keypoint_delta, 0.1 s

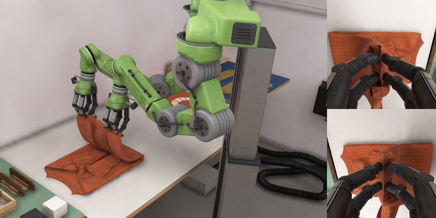R -287 779 1494, -11 99 -13, 62 17 77, 1, tips 19 -4 146, 18 13 146, -18 13 145, -18 -5 146. L -144 779 1379, -10 99 -13, -62 -17 -77, 1, tips 18 6 147, 18 -12 147, -18 -9 147, -18 8 147. Base. Camera 1776, 3 44 90, 100 -6 0

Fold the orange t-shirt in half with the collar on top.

R501499501503502503497500496t500531478i500457470m500458471r500541466 L502500501501500503496498497t500466476i500545467m500547464r500456466
